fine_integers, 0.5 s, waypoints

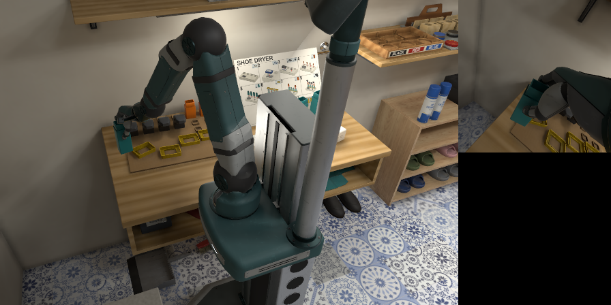R 298 -449 1003, 32 -16 -93, 13 -97 21, 30, tips 15 24 124, 24 70 125, 6 70 125. Base. Camera 349 668 1751, -29 -73 -62, -93 36 1
29801,-44905,100280,29075,2362,4588,3035,1538,2448,12421,2414,6976,12517,601,6989,12491,0,0,0

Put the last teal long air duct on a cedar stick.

30682,-41025,100347,29135,2985,4781,1667,1826,5439,11407,2239,5448,12111,544,5552,11985,-6,0,0
